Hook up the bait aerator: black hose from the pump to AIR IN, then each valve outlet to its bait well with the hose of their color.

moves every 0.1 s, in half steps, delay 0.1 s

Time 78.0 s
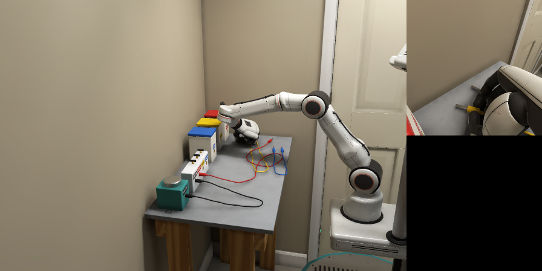C521 R547696725488585551597500524000t525557654i525587656m509562598r486557588l470557579e612621630

R495462496499474502500t501504498i501496498m500500496r500501496l500501497
R493462492499466502500m500500496r500501496l500501497
R488470489500464503500m500500496r500501496l500501497
R486478485500464503500t501505498i501495498m500501496l500501497
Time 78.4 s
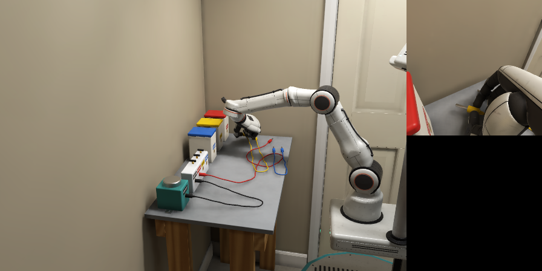C521 R544688724476585546590501545000t525557654i525587656m509562593r486558583l470558575e619615626

R487488480498464503500t501506498i501494498r499502498
R487494478498464503500t501507497i501493497m500501498
R486498475498464503500t501508496i501492496m500501499r499502499
R487500470496464502500t501509496i501491496r500502499
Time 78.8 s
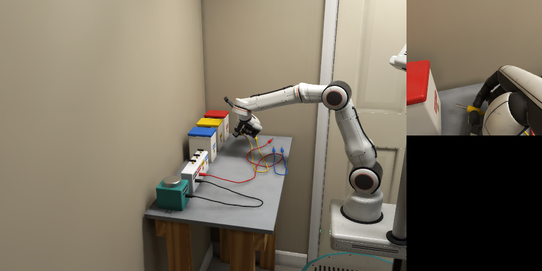C521 R540686719463585537574503567000t525558654i525586656m509563589r486559580l469559572e629609621

R488500466496464502500
R488500463498464503500
R487498460498464503500
R487498458496464502500
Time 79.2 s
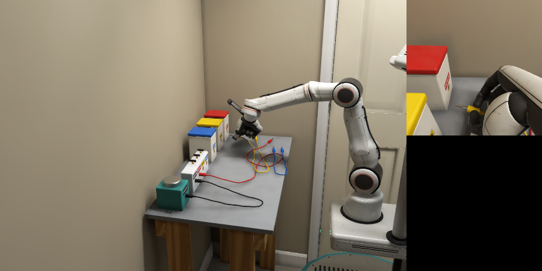C521 R535687710453585522550505587000t525558654i525586655m509564589r486561580l469559572e640605615

R486498455496464502500
R488498453496462502500
R487498450496462502500
R487498448496464499500
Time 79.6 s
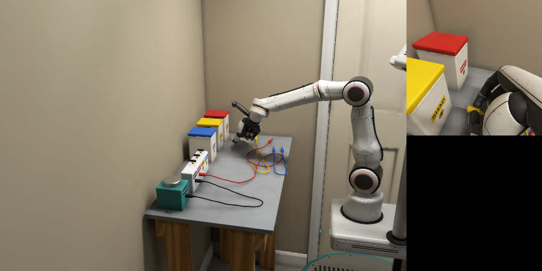C521 R532687700449586508527507596000t525558654i525586655m509564589r486561580l469559572e646603612

R484500441496464499500
R480498433494464501500
R480498423494466501500
R477496410494466501500
